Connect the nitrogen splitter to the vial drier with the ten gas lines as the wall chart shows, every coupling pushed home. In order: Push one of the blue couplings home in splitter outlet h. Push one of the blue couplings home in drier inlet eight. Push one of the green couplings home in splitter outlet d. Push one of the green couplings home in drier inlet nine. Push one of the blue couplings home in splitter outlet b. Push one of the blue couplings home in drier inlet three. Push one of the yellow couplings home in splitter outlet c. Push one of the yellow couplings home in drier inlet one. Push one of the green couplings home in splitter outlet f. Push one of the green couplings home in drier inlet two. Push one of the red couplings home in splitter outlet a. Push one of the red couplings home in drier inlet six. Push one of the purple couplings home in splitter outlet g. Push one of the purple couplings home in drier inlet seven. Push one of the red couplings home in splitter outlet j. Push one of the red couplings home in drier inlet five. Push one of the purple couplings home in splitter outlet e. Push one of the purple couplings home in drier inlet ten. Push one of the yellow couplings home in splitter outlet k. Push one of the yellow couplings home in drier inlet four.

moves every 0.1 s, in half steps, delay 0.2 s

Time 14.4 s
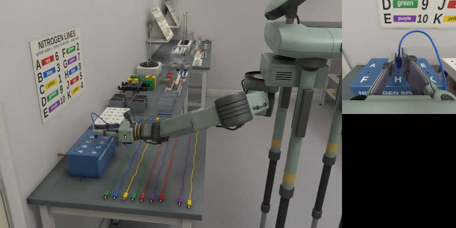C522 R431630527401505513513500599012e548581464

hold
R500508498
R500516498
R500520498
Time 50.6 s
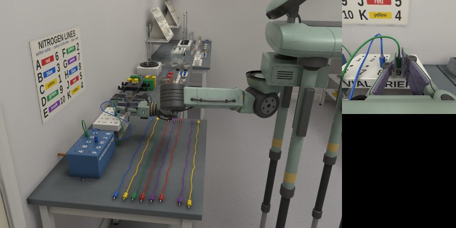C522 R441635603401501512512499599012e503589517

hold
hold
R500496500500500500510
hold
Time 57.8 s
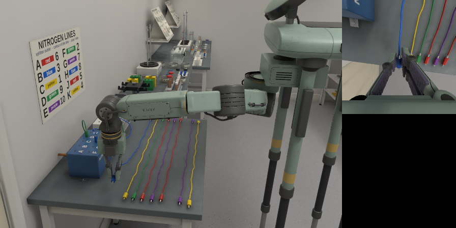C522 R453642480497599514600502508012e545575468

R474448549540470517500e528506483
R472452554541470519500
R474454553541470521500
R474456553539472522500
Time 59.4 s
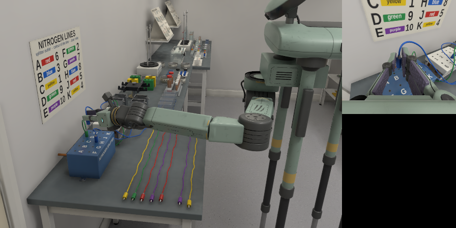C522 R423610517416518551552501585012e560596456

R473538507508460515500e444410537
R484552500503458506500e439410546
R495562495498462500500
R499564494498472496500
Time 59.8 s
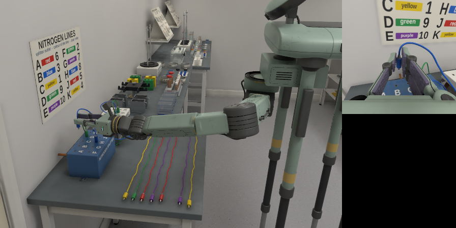C522 R416618519404503526526499597012e550583463

R500556498498484498500
R500542500498492498500
R500522502
R500506500
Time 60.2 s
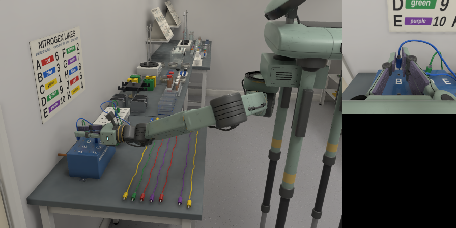C522 R416629518401505512512500599012e543583466

hold
hold
R500508500
R498514500
R498518500
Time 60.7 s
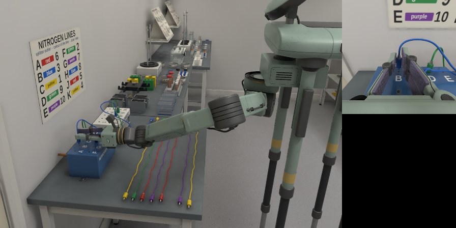C522 R416630518401505512512500599012e543584466

R500518500
R500524500
R500534500
R498546500
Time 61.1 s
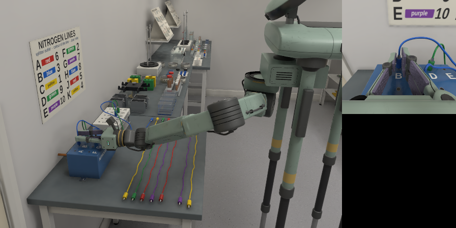C522 R416633518401504512512500599012e542587466

R498556500
R498552500
R498546500
R498528500e495480507
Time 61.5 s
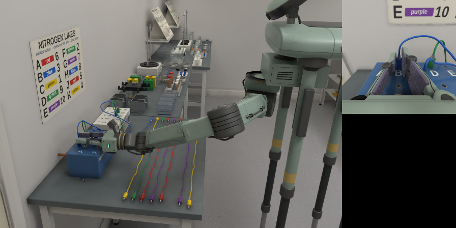C522 R417634518401500512512501599012e542592465

R498510500
R498502500
R500498500
hold
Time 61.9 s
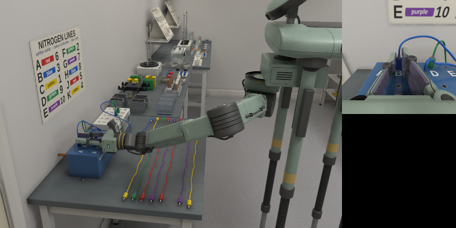C522 R416634518401504512512500599012e542588466

hold
R500498500500500500510
hold
hold
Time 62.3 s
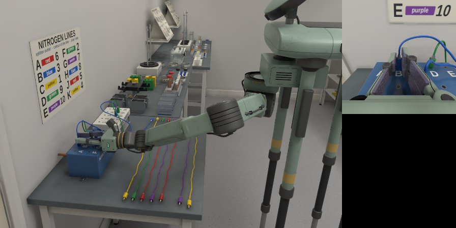C522 R416634518401505512512500599012e542587466

hold
hold
hold
R518498500
R536494498
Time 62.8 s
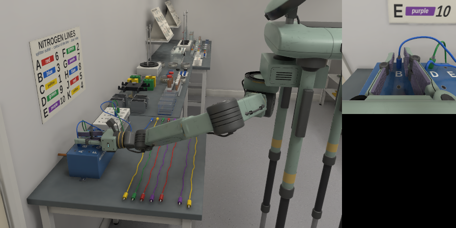C522 R416634518401505512512500599022e542587466

R554484494
R564472496500500498500
R570462512501496494500e549448490
R570456532503490490500e540454495
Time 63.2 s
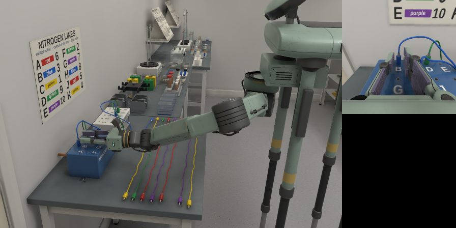C522 R425632517401505512512500599022e550582463

R560466563506482483500e503470508
R551478591509476475500e462486523
R542490612508472469500e423514531
R538498618510470467500e394510557
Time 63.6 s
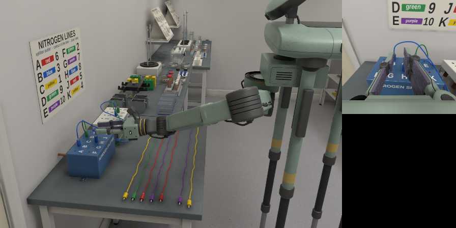C522 R439624526401515503503496600022e552575464

R536500618510470467500e380488587
R539496624510468467500e374492608
R539494626510468465500e378502623
R539496626510468463500
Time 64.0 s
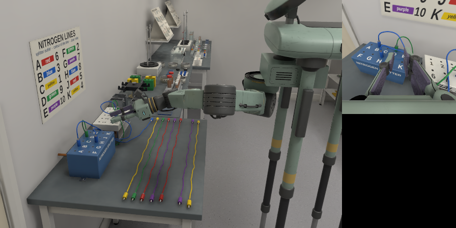C522 R447622550409538484480491598022e528575481

R542496628510468465500
R542496628510468465500e421504650
R539498620510470467500e449482645
R538500612513470470500e474466634
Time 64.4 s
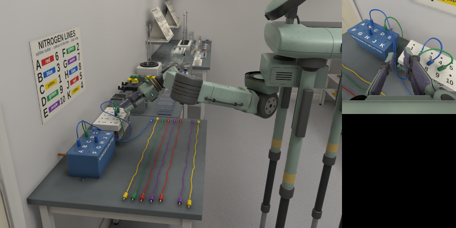C522 R456622577428561469456493589022e508576511

R537504606519466472500e484476619
R532512597523464475500e486502598
R529520587527462477500e491506580
R525528578530462480500e495510561
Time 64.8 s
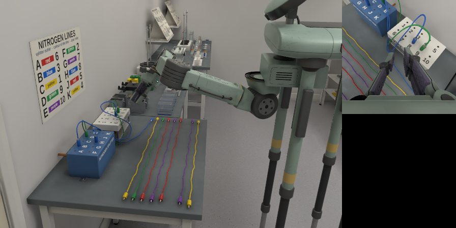C522 R464622600452579462434497575022e504572537

R523526574532464482500e492526547
R523528572532464482500e491532539
R523528572530462482500e498516534
R523528574532460482500e499512528
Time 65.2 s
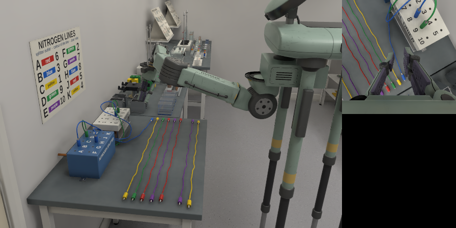C522 R470627617475592470416495553022e503577548

R520532566532464484500e494526517
R517544556531468486500e490540501
R513556539527474489500
R507562523525480491500
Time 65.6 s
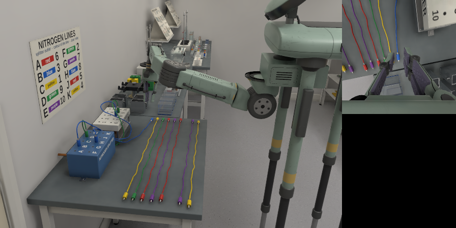C522 R475634632494599487404498527022e502582553

R503560510522488495500
R500554504516492498500
R500530500510496499500
R500510500
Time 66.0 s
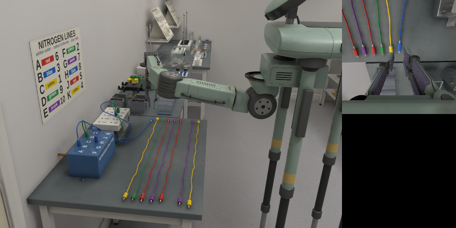C522 R477647637501600503401500514022e499592547

hold
hold
R494528481498512500500e500504482
R490556465498520500500
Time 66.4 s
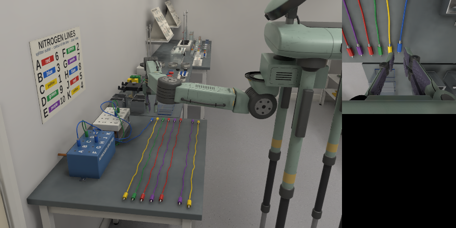C522 R477649637501600506401500512022e499593546

R492562471500516500500
R499548490
R500528498
R500516500
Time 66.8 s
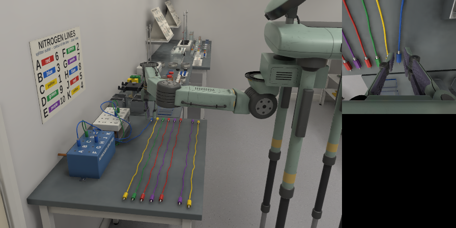C522 R475659632501600505402500522022e499598541

hold
hold
R500504500500500500478
hold
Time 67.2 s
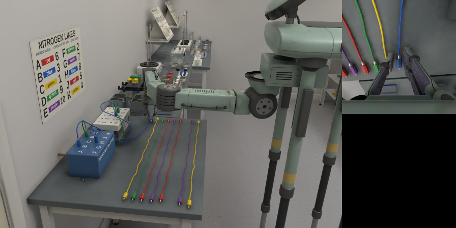C522 R475662632501600505402500522022e499599541

hold
hold
hold
hold
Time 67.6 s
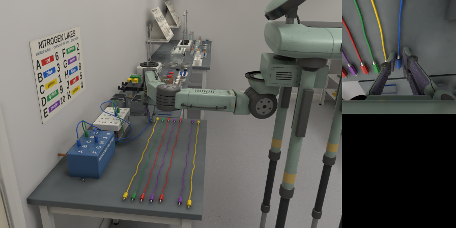C522 R475662632501600505403499522013e499599541

hold
hold
hold
hold
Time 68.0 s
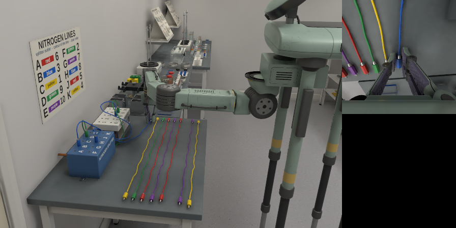C522 R475662632501600505403499522012e499599541

R502482498496500498500
R499460494492500501500
R495432489486500504500e504446520
R491416477479502507500
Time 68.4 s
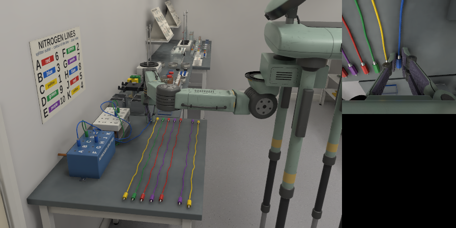C522 R475660631501600504403500522012e499597542

R483404462473510509500
R476406451469518512500
R466410438468528516500e516432502
R459418430470534518500e518432486
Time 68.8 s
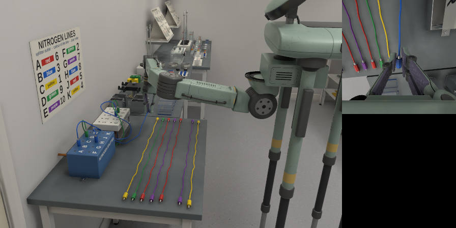C522 R472642625495599488404498527012e501583546

R455422427470538518500e519440474
R453422427470540518500e520444469
R455424429470540518500e524444463
R453422427472540519500e527444454
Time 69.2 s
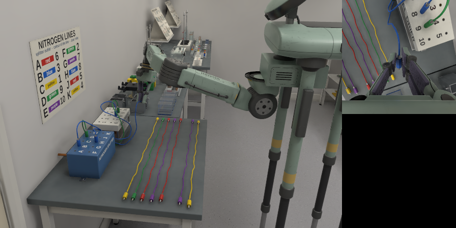C522 R464624611477593471414495552012e505570541

R454428435472540519500e527452452
R453436441472540521500e522470449
R455454459477538527500e508500451
R455472475482534530500e498522454
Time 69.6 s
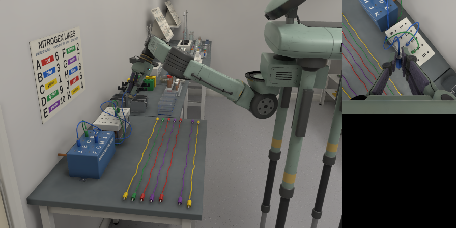C522 R453608596454581464435497576012e510560531

R450486490484534536500e495528458
R450496500485534540500e493534461
R451502508487534542500e493536461
R451504508489534542500e493546457
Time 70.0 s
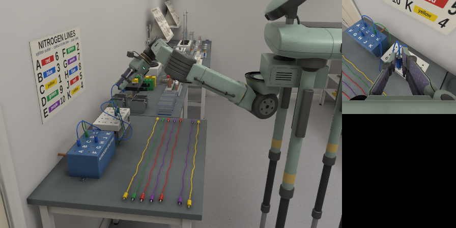C522 R443603592428562469457495590012e509566522

R451500508489534542500e499538456
R455502507489534540500e501540456
R457506507489534540500e500550454
R461514507490530537500e501548458
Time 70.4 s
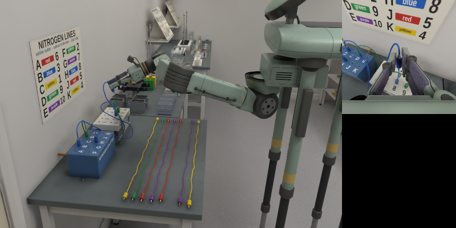C522 R433603593407535485482494598012e508574513

R470530504492526531500
R484546504495524523500
R494564501498518514500
R502572500499512508500
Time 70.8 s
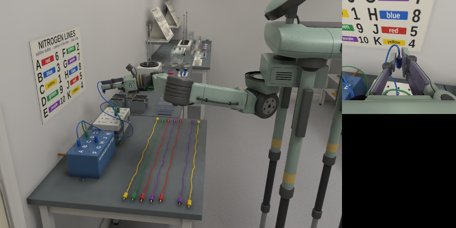C522 R426607595401511504504499600012e508584506

R504572502
R502566500500504500500
R500556500500502500500
R500548500
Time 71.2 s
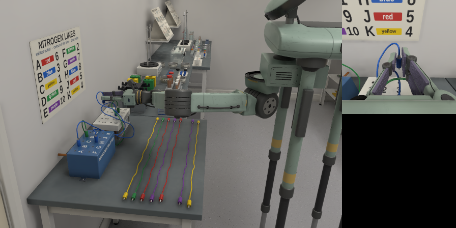C522 R426622595401505512512500599012e507593504

R502530502
hold
R502502498
hold
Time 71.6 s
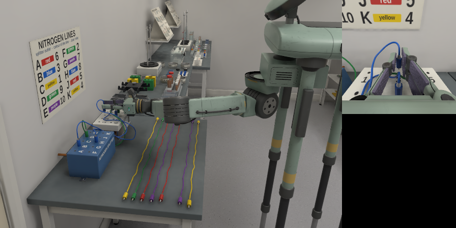C522 R426630595401505512512500599012e507597504

hold
R500508500e498496504
R500516498
R500520498
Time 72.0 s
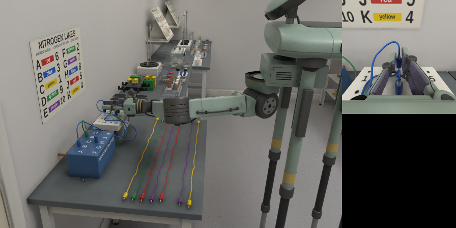C522 R426630595401505512512500599012e507597505

R500520500
R500526500
R500536500
R498546500
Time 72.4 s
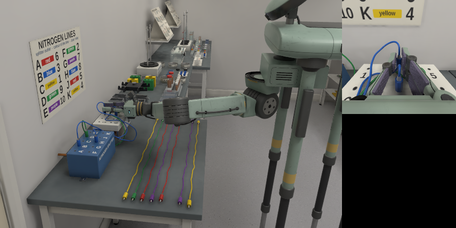C522 R426633595401504512512500599012e506599505

R498556498
R498550498
R498546498
R498528500
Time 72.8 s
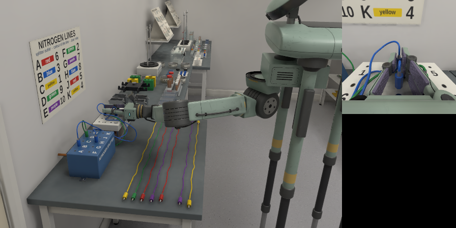C522 R426634595401500512512499599012e506602506

R498510500
R500502498
R500500498
hold
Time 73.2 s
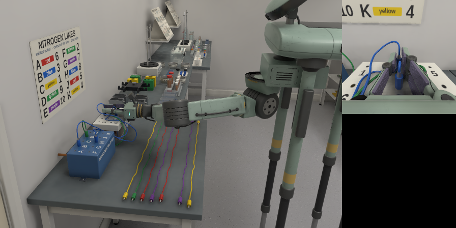C522 R426634595401504512512499599012e506600505

hold
R500500498498500498514
hold
hold
